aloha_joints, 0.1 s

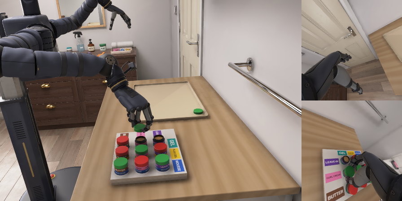R joints 85 109 -98 121 -132 68 -101, 355 -574 87, 0 0 -100, 57 -82 0, 33, tips 14 22 124, 24 70 125, 6 71 125, -10 43 56, -22 42 51. L joints 91 61 -57 117 76 -98 50, 495 269 319, 0 0 -100, -100 0 0, 96, tips 15 12 123, 21 -106 124, 4 -106 125, -13 -107 122, -28 -104 102. Torso joints 681. Base. Camera 183 -1261 467, 28 88 -38, 95 -32 -6
[1.588, 1.068, -0.989, 2.041, 1.320, -1.712, 0.868, 1.00, 0.015, 0.012, 0.123, 0.021, -0.106, 0.124, 0.004, -0.106, 0.125, -0.013, -0.107, 0.122, -0.028, -0.104, 0.102, 1.486, 1.894, -1.707, 2.110, -2.304, 1.183, -1.765, 0.35, 0.014, 0.022, 0.124, 0.024, 0.070, 0.125, 0.006, 0.071, 0.125, -0.010, 0.043, 0.056, -0.022, 0.042, 0.051, 0.681, 0.000, 0.000, 0.000]

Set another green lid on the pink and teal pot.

[1.587, 1.069, -0.989, 2.041, 1.320, -1.710, 0.867, 1.00, 0.015, 0.012, 0.123, 0.021, -0.106, 0.124, 0.004, -0.106, 0.125, -0.013, -0.107, 0.122, -0.028, -0.104, 0.102, 1.475, 1.889, -1.714, 2.074, -2.317, 1.204, -1.701, 0.19, 0.015, 0.039, 0.120, 0.023, 0.063, 0.123, 0.006, 0.063, 0.123, -0.010, 0.043, 0.056, -0.021, 0.041, 0.051, 0.681, 0.000, 0.000, 0.000]
